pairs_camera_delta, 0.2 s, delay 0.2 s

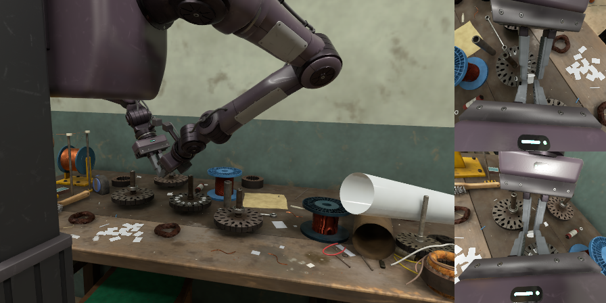R -196 65 925, -50 48 72, 60 -41 69, 21. L -214 69 947, 43 89 -13, -71 25 -66, 12. Base. Camera 1123, 3 -98 -17

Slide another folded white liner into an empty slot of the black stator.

R: position x=+0 y=+0 z=+1 rotation rx=+0.1 ry=+0.0 rz=+0.1 grip=-15 | L: position x=+0 y=+0 z=+0 grip=-1 | base forward=+0 left=+0 turn_left=+0.0
